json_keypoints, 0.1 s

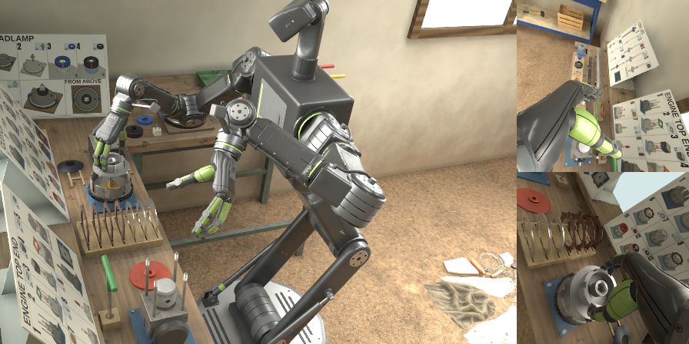R 487 -212 149, -1 -2 -100, 78 63 -2, 72, tips 15 7 125, 24 94 126, 6 94 125, -10 43 56, -22 42 51. L 475 389 430, 79 -3 -61, 19 -94 29, 96, tips 15 12 123, 21 -106 124, 4 -106 125, -13 -107 122, -28 -104 102. Base. Camera 808 1262 1186, -40 -72 -57, -91 40 14
{"right": {"points": [488.3, -209.7, 268.9, 451.1, -240.8, 150.0, 522.4, -183.0, 148.0], "thumb": [15.0, 7.4, 124.7], "index": [23.7, 94.5, 125.5], "middle": [6.1, 94.0, 125.2], "ring": [-10.5, 42.6, 55.9], "little": [-21.9, 41.6, 51.2]}, "left": {"points": [379.6, 392.6, 503.0, 485.8, 334.6, 447.0, 463.9, 443.4, 413.2], "thumb": [15.0, 12.0, 123.1], "index": [21.1, -105.7, 124.2], "middle": [4.0, -106.2, 125.3], "ring": [-12.6, -106.9, 121.5], "little": [-28.2, -104.4, 102.2]}, "base": [0.0, 0.0, 0.000]}

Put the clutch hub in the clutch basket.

{"right": {"points": [489.2, -209.9, 259.9, 458.6, -238.0, 140.9, 518.5, -189.4, 139.1], "thumb": [16.2, 29.1, 122.7], "index": [22.8, 84.8, 126.2], "middle": [6.2, 82.4, 124.3], "ring": [-10.7, 42.9, 55.5], "little": [-21.2, 40.8, 51.8]}, "left": {"points": [379.4, 392.3, 503.1, 485.6, 334.4, 447.1, 463.8, 443.2, 413.4]}, "base": [-0.1, 0.2, 0.000]}
